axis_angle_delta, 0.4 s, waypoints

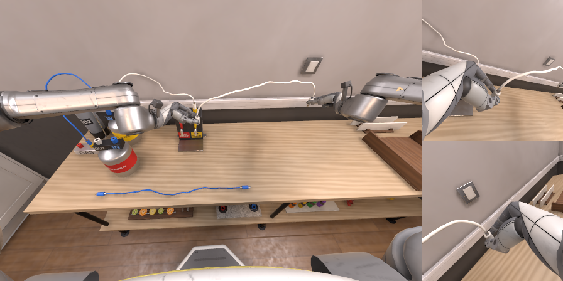R 700 -518 301, 72 42 -55, 50 -86 0, 6, tips 15 32 135, 17 60 136, 7 49 67, -11 47 59. L 586 34 307, 7 -84 -54, -100 -9 0, 4, tips 16 -37 134, 17 -65 135, 7 -49 67, -11 -47 59. Base. Camera 135 -6 664, 68 -4 -73, -5 -100 0

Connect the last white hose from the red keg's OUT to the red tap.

right position: -0.1 -0.1 0.0; rotation: -0.61 0.79 -0.09 0.3; gripper: 0.0; thumb: 0.3 2.1 -0.6; index: 0.3 -1.9 -0.7; middle: 0.0 0.0 0.0; ring: 0.0 0.0 0.0
left position: 0.0 -0.1 0.0; rotation: 0.83 0.52 0.18 0.5; gripper: 0.0; thumb: 0.3 -1.6 -0.5; index: 0.3 1.6 -0.6; middle: 0.0 0.0 0.0; ring: 0.0 0.0 0.0
base: -0.3 2.9 0.0
